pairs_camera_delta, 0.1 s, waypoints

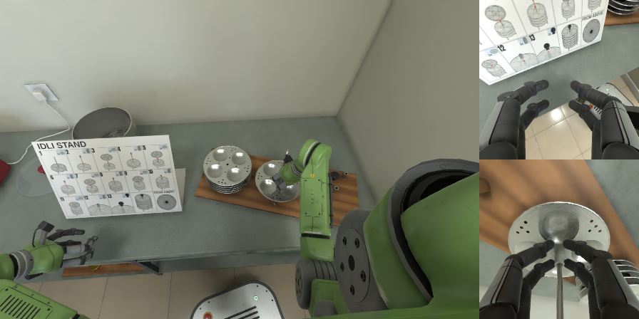R 163 77 843, -16 34 93, -84 44 -31, 12, tips 18 -14 147, 18 14 147, -18 14 147, -18 -14 146. L -451 240 654, 24 5 97, 92 30 -25, 32, tips 18 24 146, 18 -24 147, -18 -24 147, -18 24 147. Base. Camera 805, 0 -57 -82

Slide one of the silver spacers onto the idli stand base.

R: position x=+0 y=-1 z=-2 rotation rx=-0.1 ry=+0.5 rz=+0.6 grip=+15 thumb thumb_x=+0 thumb_y=-8 thumb_z=+0 index index_x=+0 index_y=+7 index_z=+0 middle middle_x=+0 middle_y=+3 middle_z=-3 ring ring_x=+0 ring_y=-3 ring_z=-2 | L: position x=+14 y=-5 z=+3 rotation rx=+0.4 ry=+1.0 rz=+3.0 grip=-18 thumb thumb_x=+0 thumb_y=-5 thumb_z=-1 index index_x=+0 index_y=+8 index_z=-2 middle middle_x=+0 middle_y=+8 middle_z=-2 ring ring_x=+0 ring_y=-8 ring_z=-2 | base forward=+0 left=+0 turn_left=+0.0
